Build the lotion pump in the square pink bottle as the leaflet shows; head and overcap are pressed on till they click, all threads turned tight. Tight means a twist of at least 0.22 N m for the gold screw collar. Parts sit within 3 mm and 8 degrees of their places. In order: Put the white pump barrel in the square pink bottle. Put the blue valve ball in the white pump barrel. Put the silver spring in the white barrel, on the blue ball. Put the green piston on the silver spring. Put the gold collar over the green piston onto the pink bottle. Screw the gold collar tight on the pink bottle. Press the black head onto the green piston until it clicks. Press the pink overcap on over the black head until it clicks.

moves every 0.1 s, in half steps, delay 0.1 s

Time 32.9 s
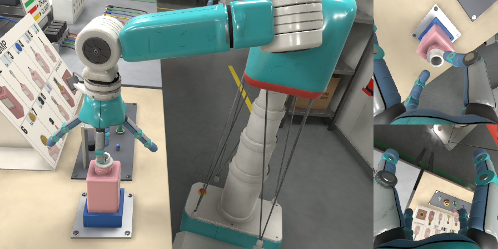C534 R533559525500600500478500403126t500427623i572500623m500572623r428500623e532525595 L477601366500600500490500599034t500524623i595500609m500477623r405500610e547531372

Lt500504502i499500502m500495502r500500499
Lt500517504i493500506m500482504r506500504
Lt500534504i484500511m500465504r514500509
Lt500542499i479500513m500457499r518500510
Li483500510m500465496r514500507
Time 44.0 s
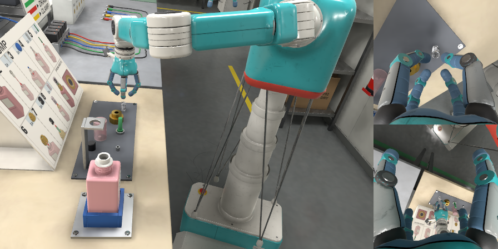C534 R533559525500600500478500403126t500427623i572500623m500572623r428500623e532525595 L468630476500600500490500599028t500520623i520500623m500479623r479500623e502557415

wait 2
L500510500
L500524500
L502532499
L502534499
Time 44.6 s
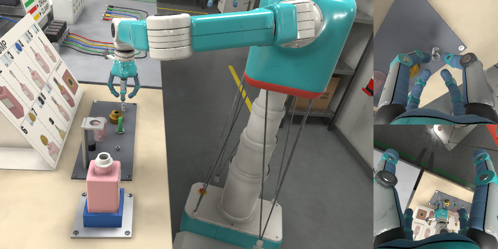C534 R533559525500600500478500403126t500427623i572500623m500572623r428500623e532525595 L467633476500600500490500599028t500520623i520500623m500479623r479500623e502559415

L503528501
L502518499t500495500i497500501m500504500r504500500
L500508500t500494500i496500501m500505500r505500500
Lt500494500r505500500
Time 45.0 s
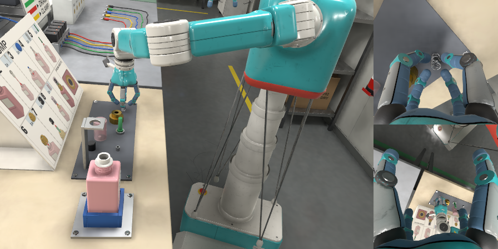C534 R533559525500600500478500403126t500427623i572500623m500572623r428500623e532525595 L467640475500600500490500599026t500520624i520500623m500480623r480500623e502562417

Lt500494500i494500500m500505500r506500500
Lt500494500i494500500m500505500r505500500
Lt500494500i494500500m500505500r506500500
Lt500499499i493500499m500500499
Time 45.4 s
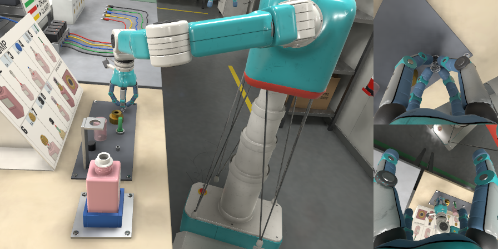C534 R533559525500600500478500403126t500427623i572500623m500572623r428500623e532525595 L467640476500600500490500599014t500512624i514500624m500485623r486500624e502562417

Lt500496497i495500497m500505497r505500497
Lt500493495i490500494m500511494r510500494
Lt500489494i486500491m500515492r514500491
Lt500490495m500515493r514500492
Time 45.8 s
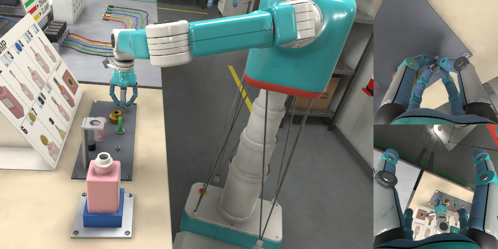C534 R533559525500600500478500403126t500427623i572500623m500572623r428500623e532525595 L467640476500600500490500599013t500511623i512500624m500485623r487500624e502562417

hold
hold
L503474496
L503452489
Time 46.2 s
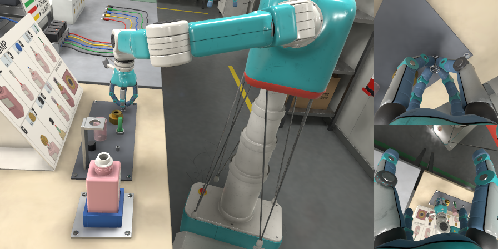C534 R533559525500600500478500403126t500427623i572500623m500572623r428500623e532525595 L467640476500600500490500599011t500510623i511500623m500485623r487500623e502562417

L504436461
L507428430
L509430408
L511436399
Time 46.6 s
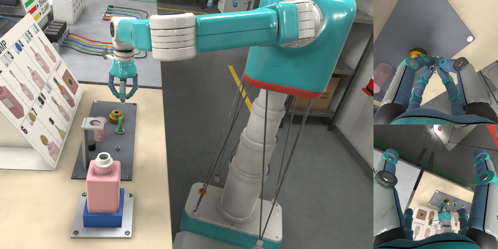C534 R532559525500600499478499403126t500427623i572500623m500572623r428500623e532525595 L468628467500600500490500599011t500510623i511500623m500485623r487500623e505554408

L511440394
L510442392
L510446392t500492496i487499493r514499493
L510448392i487499493r514499493
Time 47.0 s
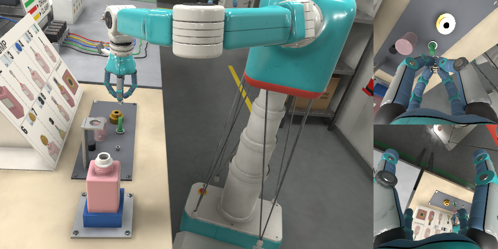C534 R533559525500600499478499403126t500427623i572500623m500572623r428500623e532525595 L470615444500600500490500599011t500510623i511500623m500485623r487500623e516545391

L511450390i487499493r514499493
L511452390i487499493r514499492
L510454388i487498493m499515492r514498492
L510454388i487498493m499515492r514498492
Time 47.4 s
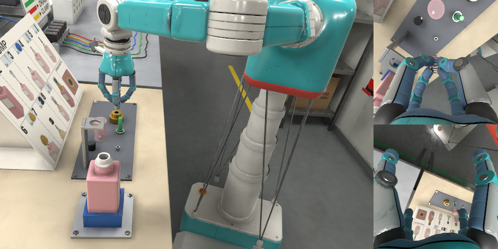C534 R533559525500600499478499403126t500427623i572500623m500572623r428500623e532525595 L473604420500600500490500599011t500510623i511500623m500485623r487500623e531537379

L510456388498500501500i487498493m499515492r514498493
L511458387i487498493m499515492r514498493
L511460387i487498494r514498493
L510462388i487498493m499515492r514498492
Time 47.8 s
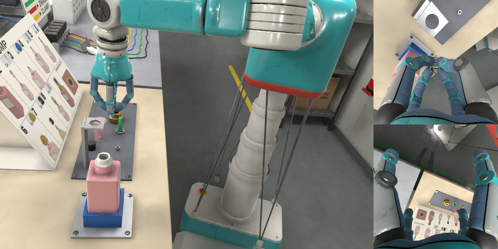C534 R533559525500600499478499403126t500427623i572500623m500572623r428500623e532525595 L475595395500600500490500599011t500510623i511500623m500486623r487500623e543531374

L511470390i487498493m499515492r514498492
L509480399i487498493m499515493r514498493
L506502435i487498493m499515493r513498493
L504520473i487498493m499515493r513498493
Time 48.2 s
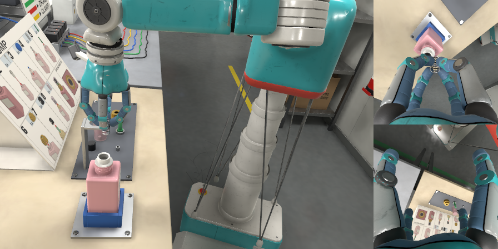C534 R533559525500600500478499403126t500427623i572500623m500572623r428500623e532525595 L477588371500600500490500599011t500510623i512500623m500486623r488500623e549528372

L502518495i487498493m499515492r514498493
Li487498493m499515492r514498493
Li487498493m499515492r514498493
Li487498493m499515492r514498493
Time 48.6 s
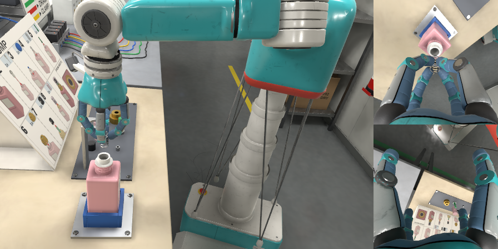C534 R533559525500600500478500403126t500427623i572500623m500572623r428500623e532525595 L477592367500600500490500599011t500510623i512500623m500486623r488500623e549529372

Li487498493m499515492r514498493
Li487498492m499515492r514498492
Li487498492m499515492r514498492
L500498500i487498493m499515492r514498492
Li487498493m499515492r514498492
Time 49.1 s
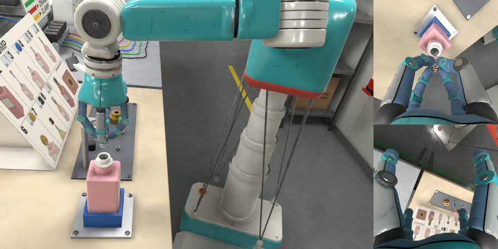C534 R533559525500600500478500403126t500427623i572500623m500572623r428500623e532525595 L477592367500600500490500599011t500510623i512500623m500486623r488500623e549529372

Li487498493m499515492r514498492
Lt500492496i487498493m499515492r514498493
Li487498493m499515492r513498493
L502506499i487498493m499515492r514498493
L502524499i487498493m499515492r514498492
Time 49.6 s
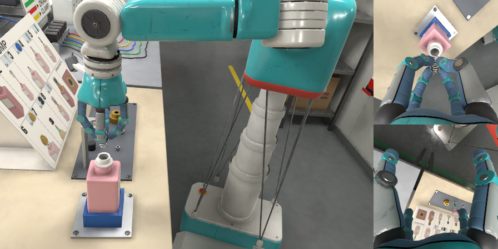C534 R533559525500600500478500403126t500427623i572500623m500572623r428500623e532525595 L477592367500600500490500599011t500510623i512500623m500486623r488500623e549529372

L503532501i487498493m499515492r514498492
L503528501i487497493m499515492r514498492
L502524499i487497493m499515492r514497492
L502524499i487497493m499515492r514497492
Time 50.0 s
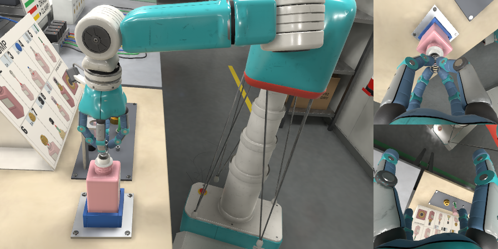C534 R533559525500600500478500403126t500427623i572500623m500572623r428500623e532525595 L477598367500600500490500599011t500510623i512500623m500486623r488500623e548530372

L502518499i487497493m499515492r514497492
Li487497493m499515492r514497492
L501500502i487497493m499515492r514497492
Li487497493m499515492r514497492
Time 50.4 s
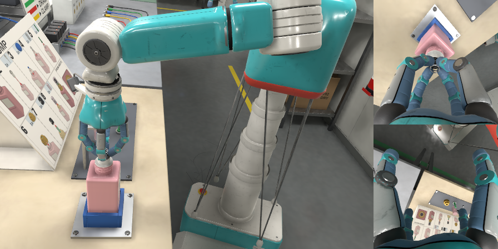C534 R533559525500600500478500403126t500427623i572500623m500572623r428500623e532525595 L477602367500600500490500599011t500510623i512500623m500486623r488500623e547531372

Li487497493m499515492r514497492
Lt500496498i493499497m500508496r507499496
L502496499t500499500i499500500m500501500r501500500
Lt500502500i502500500m500499500r499500500
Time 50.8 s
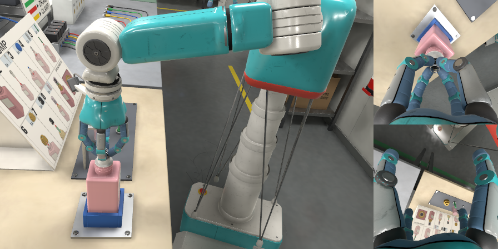C534 R533559525500600500478500403126t500427623i572500623m500572623r428500623e532525595 L477602367500600500490500599011t500510623i512500623m500486623r488500623e547532372

Lt500503500i503500500m500497500r498500500
Lt500504499i504500499m500496499r497500499
Lt500506499i505500499m500495499r495500499
Lt500505500i503500500m500497500r496500500
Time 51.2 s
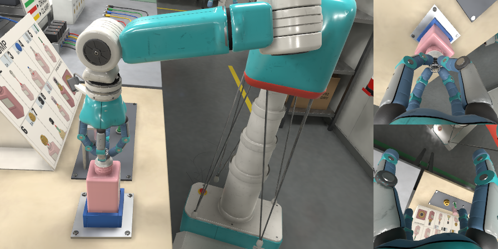C534 R533559525500600500478500403126t500427623i572500623m500572623r428500623e532525595 L477602367500600500490500599018t500514623i515500623m500482623r485500623e547531372

Lm500500501
L501490506t500504500i503500500m500499500r497500500
L500476516t500503500i503500500m500499500
L497474545t500501500i501500500m500501500r499500500
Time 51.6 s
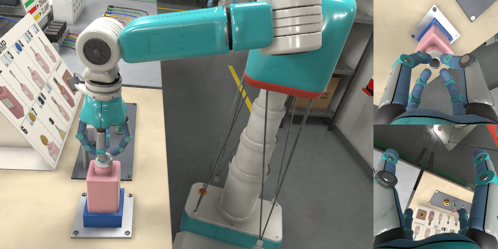C534 R533559525500600500478500403126t500427623i572500623m500572623r428500623e532525595 L477602368500600500490500599025t500519623i518500623m500480623r481500623e548531372

L495486583t500499500m500501500e491494505
L493502609m500501500e480498509
L491512618
L493518617
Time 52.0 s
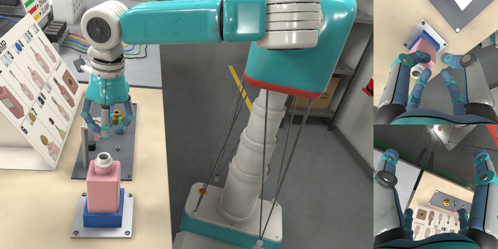C534 R533559525500600500478500403126t500427623i572500623m500572623r428500623e532525595 L475599387500600500490500599025t500519623i519500623m500481623r480500623e544531373

L493522617
L493524617
L493528617502502499500
L494534615
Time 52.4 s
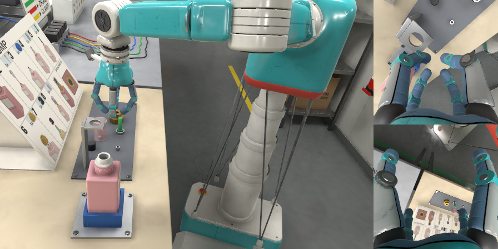C534 R533559525500600500478500403126t500427623i572500623m500572623r428500623e532525595 L474604410500600499490501599025t500519623i519500623m500481623r480500623e536534377

L493538613
L494546606e437530548
L495556591e443534549
L497556565
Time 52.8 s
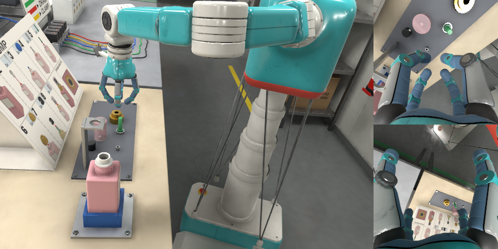C534 R533559525500600500478500403126t500427623i572500623m500572623r428500623e532525595 L472615438500600500491500600025t500519623i519500623m500481623r480500623e518544389

L500550530
L503530505
L504512498
hold
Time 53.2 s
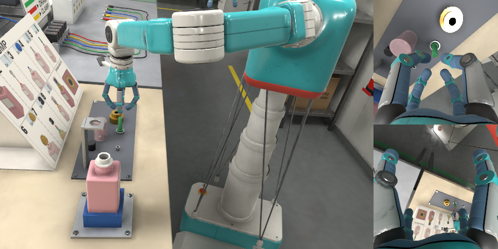C534 R533559525500600500478500403126t500427623i572500623m500572623r428500623e532525595 L471624444500600500491500600025t500519623i519500623m500481623r480500623e515548392

hold
hold
L500510500
L500524500
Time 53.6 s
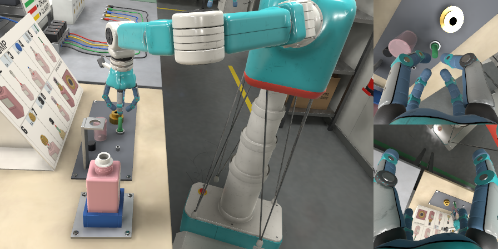C534 R533559525500600500478500403126t500427623i572500623m500572623r428500623e532525595 L471625444500600500491500600025t500519623i519500623m500481623r480500623e515548392

L499534498
L501536497
L502530499
L502520499t500496500i496500500m500504500r504500500
